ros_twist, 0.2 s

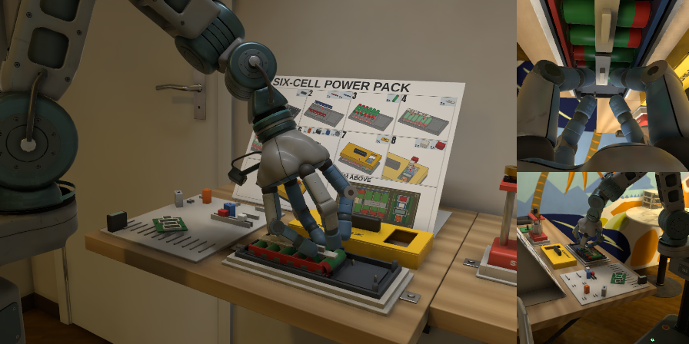R 354 -437 854, -15 -48 -86, 52 -78 35, 32, tips 0 -26 157, 25 0 157, 0 25 157, -26 0 157. Base. Camera -248 -485 1095, 94 23 -24, 24 -97 2

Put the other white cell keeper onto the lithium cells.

twist: {linear: {x: 0.005, y: 0.021, z: 0.013}, angular: {x: 0.03, y: -0.01, z: 0.00}}
gripper: {position: 0.033}
thumb: {thumb_x: 0.000, thumb_y: 0.000, thumb_z: 0.000}
index: {index_x: 0.000, index_y: 0.000, index_z: 0.000}
middle: {middle_x: 0.000, middle_y: 0.000, middle_z: 0.000}
ring: {ring_x: 0.000, ring_y: 0.000, ring_z: 0.000}
cmd_vel: {linear: {x: 0.000, y: 0.000}, angular: {z: 0.00}}
